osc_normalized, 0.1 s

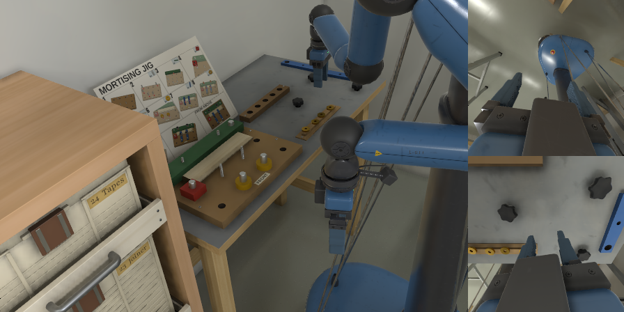R 233 -546 870, 1 1 -100, -24 -97 -1, 46. L 139 216 925, 0 0 -100, 0 -100 0, 94. Base. Camera 126 881 1596, 25 -77 -58, -97 -23 -11

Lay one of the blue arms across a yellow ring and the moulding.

[-0.072, -0.160, -0.026, 0.002, -0.002, -0.038, 0.03, 0.000, 0.000, 0.000, 0.000, 0.000, 0.000, -1.00, 0.000, 0.000, 0.000]
